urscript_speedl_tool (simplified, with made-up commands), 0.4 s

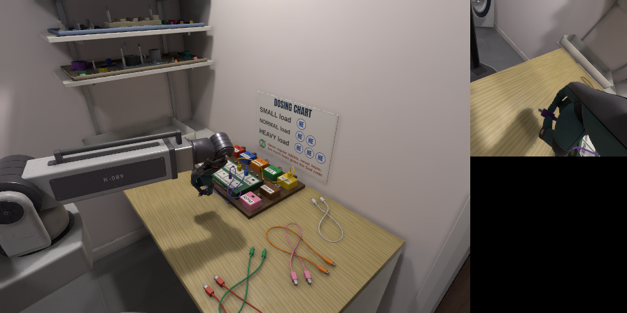R -129 580 754, 8 99 -11, -75 14 65, 0, tips 17 37 104, 19 58 104, 7 33 70, -8 29 64, -17 31 57. Base. Camera 693, -1 49 87, 100 3 0

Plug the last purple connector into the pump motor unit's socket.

speedl(in_tool([-0.106, 0.034, -0.158, 0.19, -0.38, 0.49]), a=5)
rq_move(254)
set_thumb([0.007, 0.020, -0.031])
set_index([0.006, -0.015, -0.022])
set_middle([0.000, 0.000, 0.000])
set_ring([0.000, 0.000, 0.000])
set_little([0.000, 0.000, 0.000])
set_base([0.000, 0.000, 0.000])
